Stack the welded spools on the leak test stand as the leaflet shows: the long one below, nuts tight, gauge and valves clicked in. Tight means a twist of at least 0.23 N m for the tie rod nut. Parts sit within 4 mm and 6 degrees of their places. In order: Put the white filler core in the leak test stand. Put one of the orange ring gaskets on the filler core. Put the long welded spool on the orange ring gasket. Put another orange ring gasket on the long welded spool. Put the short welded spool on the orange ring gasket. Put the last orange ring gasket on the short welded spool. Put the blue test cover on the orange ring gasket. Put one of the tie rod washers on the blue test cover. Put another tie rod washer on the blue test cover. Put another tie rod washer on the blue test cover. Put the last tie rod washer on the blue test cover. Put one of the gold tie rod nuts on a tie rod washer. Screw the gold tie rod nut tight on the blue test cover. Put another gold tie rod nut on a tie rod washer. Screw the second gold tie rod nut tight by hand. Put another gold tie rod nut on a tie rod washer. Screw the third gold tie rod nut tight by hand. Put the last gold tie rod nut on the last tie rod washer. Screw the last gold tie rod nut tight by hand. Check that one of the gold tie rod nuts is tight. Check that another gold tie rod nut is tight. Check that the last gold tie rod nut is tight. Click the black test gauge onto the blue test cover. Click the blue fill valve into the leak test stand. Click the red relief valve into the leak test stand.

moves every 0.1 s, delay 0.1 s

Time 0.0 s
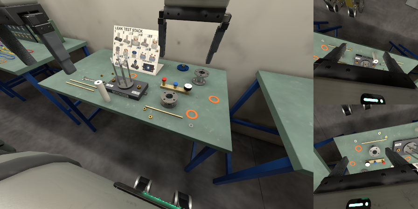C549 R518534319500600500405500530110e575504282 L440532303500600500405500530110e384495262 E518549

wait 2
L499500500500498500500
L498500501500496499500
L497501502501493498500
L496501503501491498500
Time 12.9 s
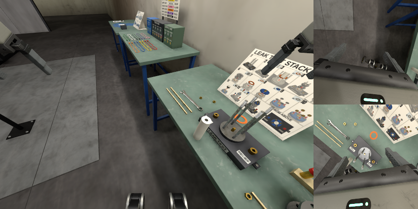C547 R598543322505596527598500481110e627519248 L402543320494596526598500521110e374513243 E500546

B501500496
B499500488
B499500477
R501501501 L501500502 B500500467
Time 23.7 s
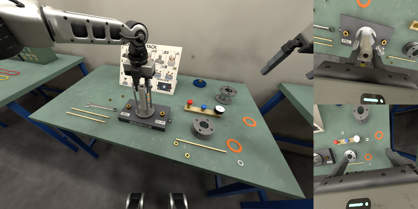C546 R598543322505596527598500481110e627519249 L484576343500600500596500474038e427509300 E500546

L500505500
L500505500
L500505500
L500505500
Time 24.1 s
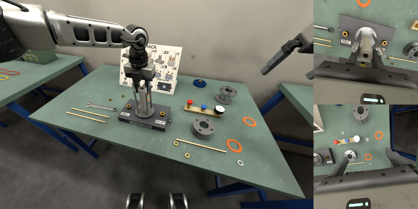C546 R598543322505596527598500481110e627519249 L484579343500600500597500474038e427510300 E500546

L500504500
hold
hold
L500501500500500500514
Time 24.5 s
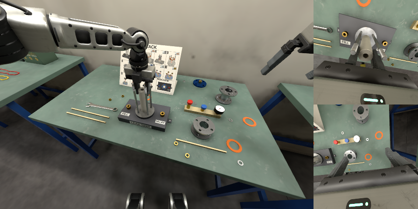C546 R598543322505596527598500481110e627519249 L484580343500600500596500474037e427511301 E500546

L500501500500500500511
hold
hold
hold
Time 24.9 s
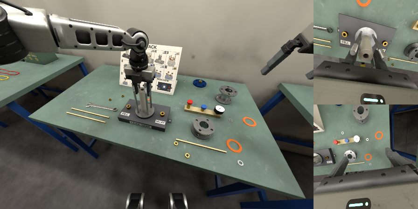C546 R598543322505596527598500481110e627519249 L484580343500600500596500474048e427511301 E500546

hold
R500509498499500500472 L500493500e501493498
R500521495497501500500 L500485500
R500536494495502501500 L500474500
R499549495493502501500 L499465499
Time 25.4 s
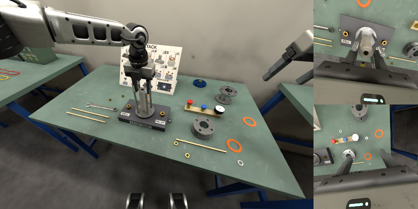C546 R598552320505597523598500479082e628522248 L484574343500600500596500474048e427507299 E500546

R496557494491502501500 L494459498501499500500
R493559490491503501500 L487458497501498500500
R492558484491503501500 L473462493502496499500
R491557479492502502500 L460468489504493499500
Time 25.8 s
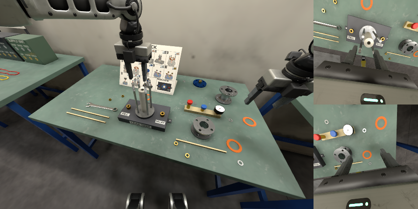C546 R595575317505599511597498476082e628525248 L479558342500600502597500476048e424501296 E500546

R489555477493502503500 L450474486505491499500
R489554475494501503500 L445479485505490499500e453493466
R490552475e501506495 L442484485505490499500e454498463
R491547477499501501500 L441487484505490500500e456504462
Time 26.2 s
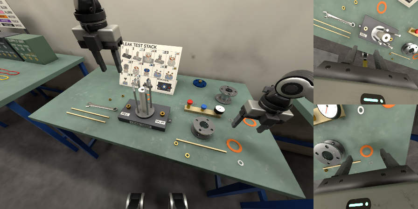C546 R591602305501600500597499474082e629530246 L453546334502599511600499492048e400496279 E500546

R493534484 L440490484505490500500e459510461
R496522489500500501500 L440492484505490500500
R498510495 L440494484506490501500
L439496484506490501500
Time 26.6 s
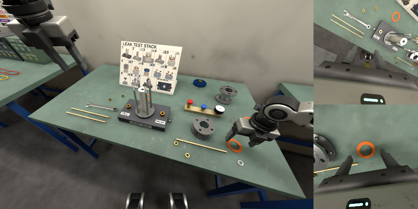C546 R589613299500600500596500474082e629532246 L431542328500598519600499505048e387501266 E500546

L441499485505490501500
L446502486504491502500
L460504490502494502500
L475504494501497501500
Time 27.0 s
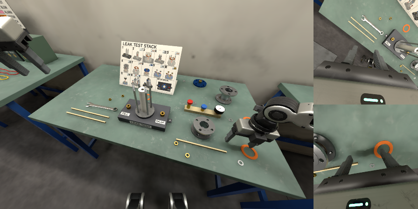C546 R588613299500600500596500474082e629532246 L406542321496596526598499519048e375513250 E500546

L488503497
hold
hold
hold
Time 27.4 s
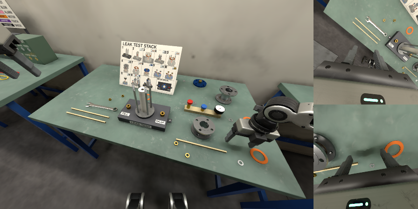C546 R588613300500600500596500474082e629532246 L402543320495596527598500520048e373517246 E500546

R508494496
R519489490
R533492482
R543500477500499500500
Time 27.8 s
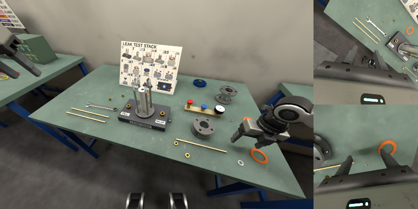C546 R594610297500600500596500474082e630533240 L402543320495596527598500520048e373517246 E500546

R536508481
R523512488
R511509495
hold
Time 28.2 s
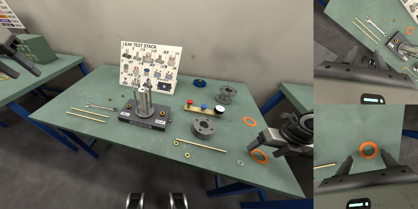C546 R608613290500600500597500474082e630536225 L402543320495596527598500520048e373517246 E500546

hold
hold
R500500500
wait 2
R502509499
R503517497500501500500
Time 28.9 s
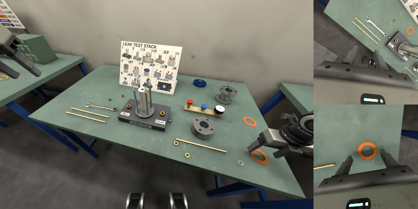C546 R608614290500600500597500474082e630536224 L402543320495596527598500520048e373517246 E500546

R503518498
R502513499
R500507499
hold
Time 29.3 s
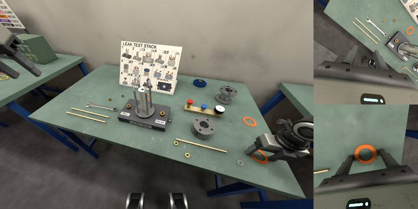C546 R609621288500600500596500474082e630535226 L402543320495596527598500520048e373517246 E500546

hold
R500501501500500500479
hold
hold
hold
